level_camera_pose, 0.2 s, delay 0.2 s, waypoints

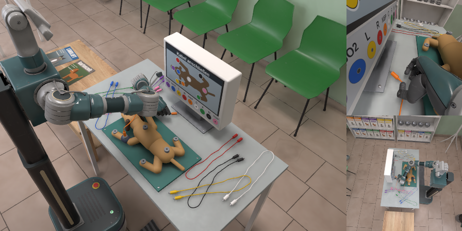R -24 1177 1110, 41 89 21, 46 -1 -89, 12, tips 18 28 106, 18 67 107, 7 43 74, -10 40 66, -22 39 60. Base. Camera 1209, 0 74 67, 100 0 0
R494794528541589521546499411012t500500500i500500500m500500500r500500500l500500500 B500500500

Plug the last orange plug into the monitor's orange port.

R501798528546589508519499402012m500500499r500501499
